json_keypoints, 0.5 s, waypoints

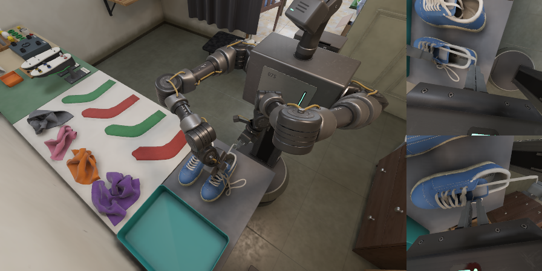R 459 -42 122, -30 24 -92, -95 -11 28, 12. L 318 -53 139, 27 -23 -93, -96 -9 -26, 0. Base. Camera 767 147 920, -41 -39 -83, -65 76 -4
{"right": {"points": [495.2, -71.5, 232.8, 474.1, -40.7, 117.7, 444.0, -44.0, 126.6]}, "left": {"points": [285.4, -25.6, 251.2, 308.8, -54.1, 136.5, 328.0, -52.3, 141.7]}, "base": [0.0, 0.0, 0.000]}

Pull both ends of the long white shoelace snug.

{"right": {"points": [487.1, -70.5, 234.6, 466.6, -55.7, 116.3, 436.6, -58.8, 125.3]}, "left": {"points": [285.1, -26.0, 251.6, 308.3, -54.5, 136.9, 327.9, -52.7, 142.2]}, "base": [-0.5, 0.0, 0.001]}
